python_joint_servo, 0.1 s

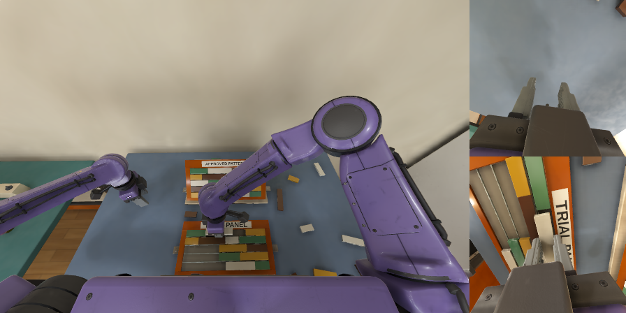R joints 115 -6 55 112 -50 -53 20, 269 58 50, -14 0 -99, 99 2 -14, 22. L joints 138 87 25 124 -71 -88 -5, 384 365 72, 0 0 -100, -93 -37 0, 40. Torso joints 816. Base. Head 0 52. Camera 126 0 666, 62 0 -78, 0 -100 0
right.servo_j([2.011, -0.107, 0.956, 1.961, -0.880, -0.933, 0.352])
right.gripper.move(0.022)
left.servo_j([2.412, 1.512, 0.428, 2.162, -1.247, -1.543, -0.094])
left.gripper.move(0.040)
torso.move(0.816)
base.move(0.000, 0.000, 0.000)
head.move(0.000, 0.902)

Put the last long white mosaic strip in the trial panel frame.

right.servo_j([2.002, -0.115, 0.947, 1.957, -0.893, -0.921, 0.353])
right.gripper.move(0.014)
